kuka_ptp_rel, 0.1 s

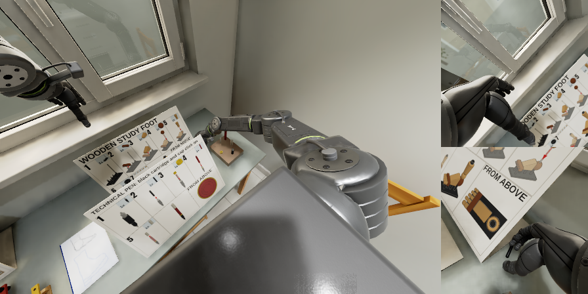R joints 50 40 -81 58 112 -29 -34, 565 -234 26, -13 23 -97, 87 49 0, 30, tips 13 18 104, 20 61 105, 5 61 105, -8 34 56, -18 33 50. L joints 123 29 -112 101 81 -67 74, 564 75 442, 0 0 -100, -100 0 0, 81, tips 13 10 103, 18 -89 104, 3 -90 105, -11 -90 102, -24 -88 86. Torso joints 791. Base. Head -36 55. Camera 113 -43 710, 46 -34 -82, -59 -81 0

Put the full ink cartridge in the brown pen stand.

R: PTP_REL {A1 -0.07, A2 0.21, A3 -0.37, A4 0.51, A5 -0.53, A6 0.88, A7 0.62}
R: GRIP(29.9)
